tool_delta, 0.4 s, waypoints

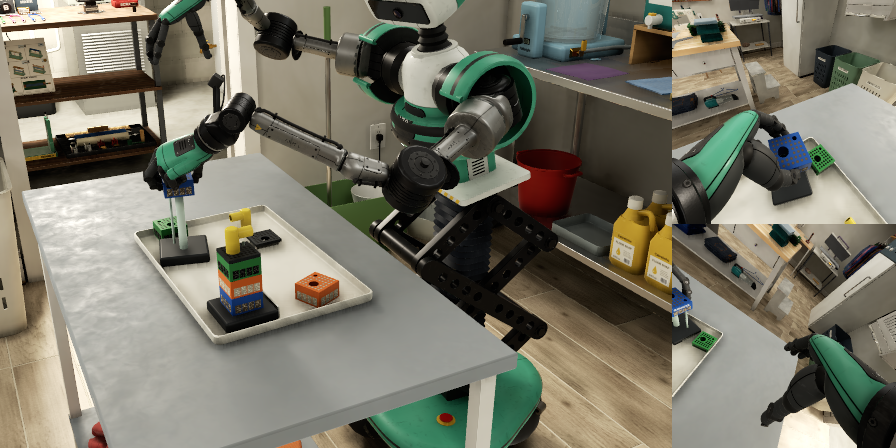R -339 350 1685, 0 100 0, -91 0 -42, 96, tips 15 -12 123, 21 106 124, 4 106 125, -13 107 122, -28 104 102. L -308 520 1375, -16 83 53, 96 0 29, 50, tips 15 -13 124, 23 -78 126, 7 -78 125, -10 -43 56, -22 -42 51. Base. Camera 685, 0 41 91, 100 1 0

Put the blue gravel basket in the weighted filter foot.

R500500500 L492499511500500500485t503470494i499515498m500516496r500501500l501501501 B500500500
